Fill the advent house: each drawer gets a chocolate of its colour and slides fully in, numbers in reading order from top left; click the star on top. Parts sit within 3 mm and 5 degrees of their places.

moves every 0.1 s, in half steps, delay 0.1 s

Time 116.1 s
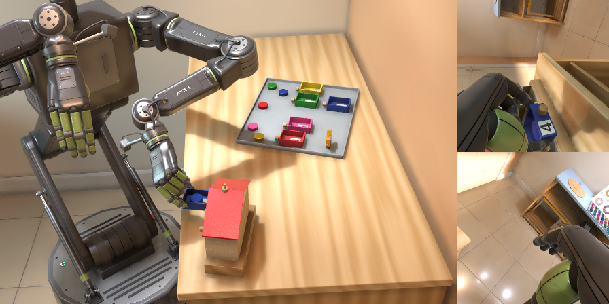C538 R423662477500600500529500404096t515488623i521606624m504606625r487607622l472604602e343635485 L466731502564576488519500598028t515483624i515424625m506455563r490457556l478459551e501675575

hold
L498498518
L496498538e508496513
L496502565e516496526
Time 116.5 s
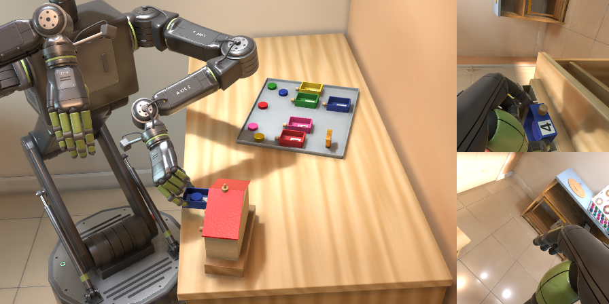C538 R423662476500600500529501404096t515488623i521606624m504606625r487607622l472604602e343635485 L465731506564576488519500598028t515483624i515424625m506455563r490457556l478459551e502675576

L501504588
L517512596
L540518590500498500500
L567526568e540504600
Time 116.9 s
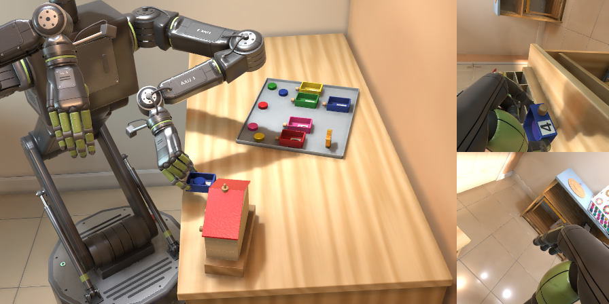C538 R423662477500600500529500404096t515488623i521606624m504606625r487607622l472604602e343635485 L469733525564576488519500598028t515483624i515424625m506455563r490457556l478459551e509677589

L588528538e534492603
L585526517
L566524509
L540526505
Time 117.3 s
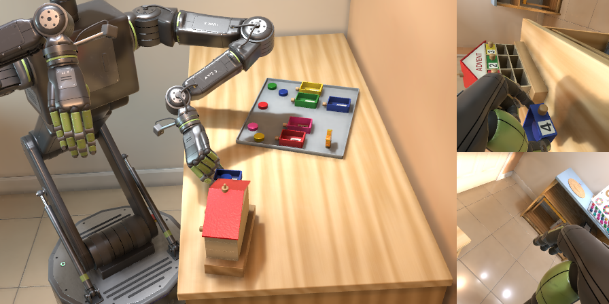C538 R423662477500600500529500404096t515488623i521606624m504606625r487607622l472604602e343635484 L486740530564576488518500598028t515483624i515424625m506455563r490457556l478459551e514676608

L518530502
L504530501
L500530500t501479496i502521496
L499520502t500490499i501509499
